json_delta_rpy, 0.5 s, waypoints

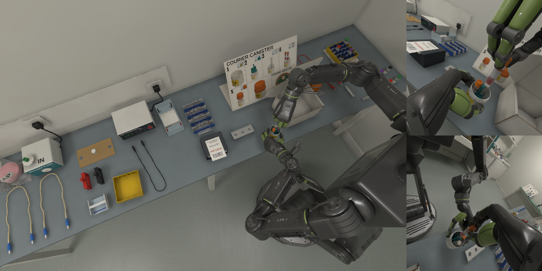R 417 30 227, -1 3 -100, -47 88 3, 6, tips 15 36 124, 24 59 126, 6 55 124, -11 43 56, -22 42 51. L 421 32 107, 44 -73 -52, -85 -53 3, 48, tips 15 -16 124, 24 -78 125, 6 -78 125, -10 -43 56, -22 -42 51. Base. Camera 264 553 1183, 32 -20 -93, -62 -79 -4

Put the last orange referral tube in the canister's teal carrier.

{"right": {"position": {"x": -5.2, "y": -1.8, "z": -4.0}, "rotation": {"roll": -0.5, "pitch": 0.1, "yaw": 3.0}, "grip": 0.00, "thumb": {"thumb_x": 3.8, "thumb_y": 10.1, "thumb_z": -3.0}, "index": {"index_x": -1.9, "index_y": -9.6, "index_z": -3.1}, "middle": {"middle_x": 0.0, "middle_y": -1.2, "middle_z": -0.3}, "ring": {"ring_x": -0.3, "ring_y": 0.1, "ring_z": -0.3}, "little": {"little_x": 0.4, "little_y": 0.0, "little_z": -0.1}}, "left": {"position": {"x": -0.1, "y": -0.1, "z": 0.5}, "grip": 0.34, "thumb": {"thumb_x": 4.1, "thumb_y": -40.1, "thumb_z": -13.1}, "index": {"index_x": -1.6, "index_y": 21.5, "index_z": -4.2}, "middle": {"middle_x": -0.8, "middle_y": 19.9, "middle_z": -5.5}, "ring": {"ring_x": -0.1, "ring_y": -0.2, "ring_z": -0.1}, "little": {"little_x": 0.4, "little_y": 0.0, "little_z": -0.1}}, "base": {"forward": 0.0, "left": 0.1, "turn_left": 0.0}}
